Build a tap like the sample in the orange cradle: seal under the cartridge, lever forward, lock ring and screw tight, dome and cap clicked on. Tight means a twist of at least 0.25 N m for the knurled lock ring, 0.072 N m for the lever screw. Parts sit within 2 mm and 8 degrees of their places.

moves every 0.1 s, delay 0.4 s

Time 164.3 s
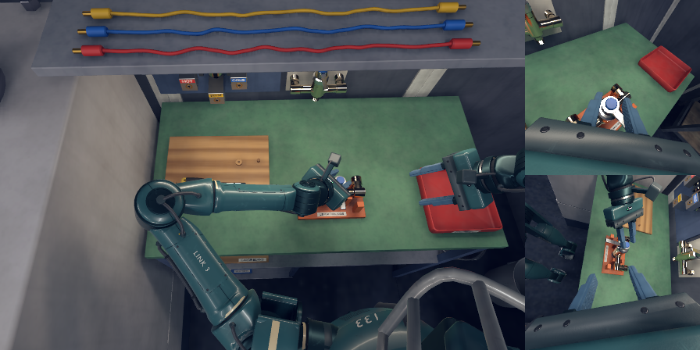C566 R586671317446582517470462588056e671654266 L555705336557566549565500424035e451645297

L463488494
L474493496
L488497499
L496499500
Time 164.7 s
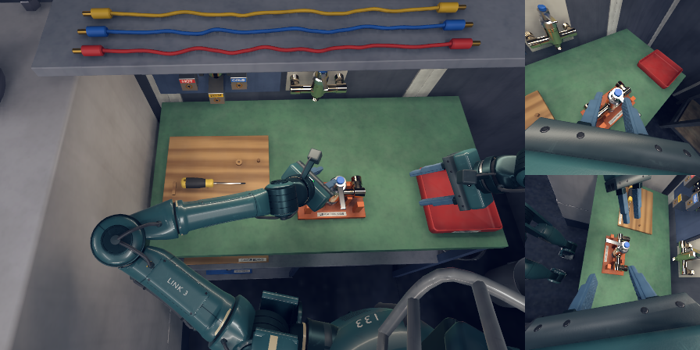C566 R586671317445582517470462588056e671655266 L539689331557566549565500424035e436646280

hold
hold
hold
hold
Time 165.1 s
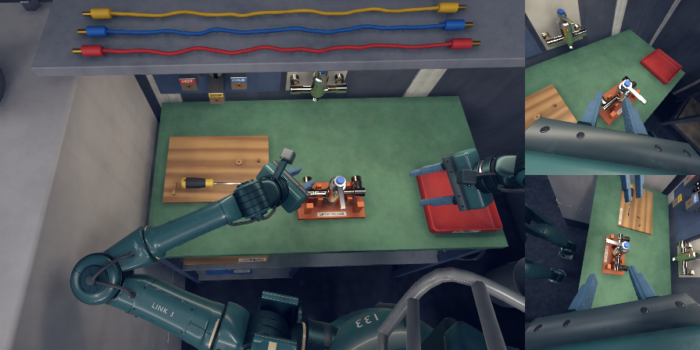C566 R586670317446582517470462588056e671655266 L527685329558565549565500424035e428655269

hold
hold
hold
hold
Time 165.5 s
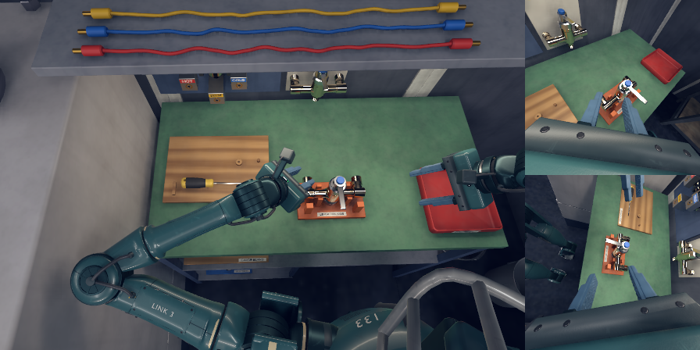C566 R586671317446582517470462588056e671654266 L527685329557566549565500424035e428655269

hold
hold
hold
hold
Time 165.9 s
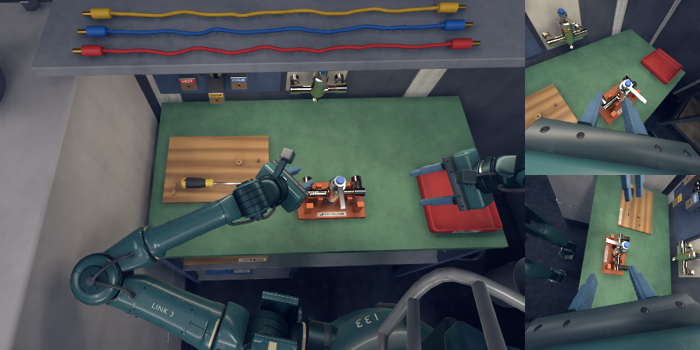C566 R586671317446582517470462588056e671654266 L527685329557566549565500424035e428655269

done
